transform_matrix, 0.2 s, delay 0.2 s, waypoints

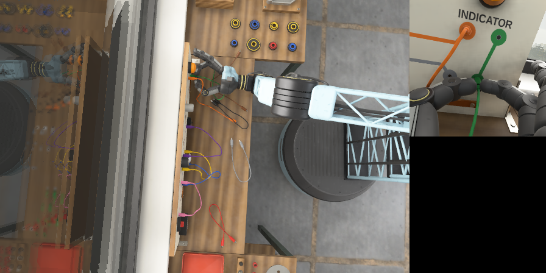R 833 -248 93, 99 -9 5, -10 -99 14, 4, tips 0 -14 158, 30 95 176, 0 13 161, -30 96 176. Base. Camera 793 118 1467, 0 -9 -100, -100 -3 1
matrix: -0.037 -0.097 0.995 0.833 0.140 -0.986 -0.091 -0.248 0.989 0.136 0.050 0.093; gripper: 0.004; thumb: 0.000 -0.014 0.158; index: 0.030 0.095 0.176; middle: 0.000 0.013 0.161; ring: -0.030 0.096 0.176
base: 0.000 0.000 0.000

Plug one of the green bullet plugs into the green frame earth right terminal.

matrix: -0.035 -0.095 0.995 0.825 0.140 -0.986 -0.090 -0.247 0.990 0.136 0.048 0.097; gripper: 0.012; thumb: 0.000 -0.021 0.158; index: 0.030 0.122 0.159; middle: 0.000 0.018 0.159; ring: -0.030 0.123 0.158
